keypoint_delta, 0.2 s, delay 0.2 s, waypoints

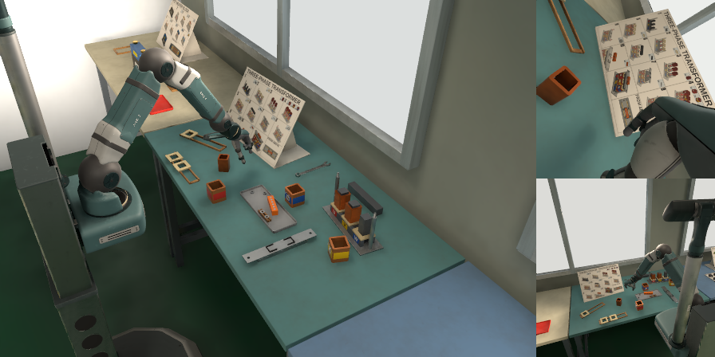R -87 1021 1558, 28 96 -9, 34 -1 94, 37, tips 15 11 124, 15 82 125, 6 44 74. Base. Camera 1994, 0 59 81, 100 1 0

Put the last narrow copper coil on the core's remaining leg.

R414522559513498504499499508t499500500i500500500m500500499 B501500500
